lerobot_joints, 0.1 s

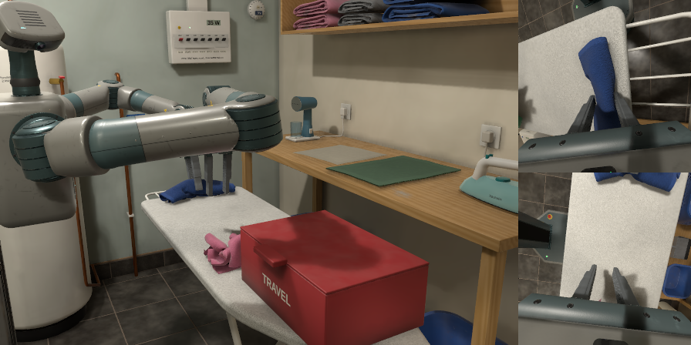R joints 99 36 -89 121 -80 84 -5, 500 -97 992, 0 14 -99, 100 0 0, 39. L joints 100 55 -108 114 -76 62 -125, 545 216 911, -1 -35 -94, -1 94 -35, 44. Torso joints 663. Base. Camera 38 -1261 1369, 44 86 -25, 89 -46 -2
{"right_j1.pos": 99.0, "right_j2.pos": 36.0, "right_j3.pos": -89.2, "right_j4.pos": 120.5, "right_j5.pos": -80.3, "right_j6.pos": 83.7, "right_j7.pos": -5.4, "right_grip.pos": 30, "left_j1.pos": 100.5, "left_j2.pos": 54.5, "left_j3.pos": -107.8, "left_j4.pos": 114.1, "left_j5.pos": -76.2, "left_j6.pos": 62.2, "left_j7.pos": -125.4, "left_grip.pos": 34, "t1.pos": 662.7, "forward.pos": 0.0, "left.pos": 0.0, "turn_left.pos": 0.0}

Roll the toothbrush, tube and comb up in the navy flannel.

{"right_j1.pos": 99.0, "right_j2.pos": 36.0, "right_j3.pos": -89.2, "right_j4.pos": 120.5, "right_j5.pos": -80.3, "right_j6.pos": 83.7, "right_j7.pos": -5.4, "right_grip.pos": 30, "left_j1.pos": 100.7, "left_j2.pos": 54.2, "left_j3.pos": -107.9, "left_j4.pos": 114.2, "left_j5.pos": -76.6, "left_j6.pos": 62.4, "left_j7.pos": -124.9, "left_grip.pos": 41, "t1.pos": 662.7, "forward.pos": 0.0, "left.pos": -0.1, "turn_left.pos": 0.0}
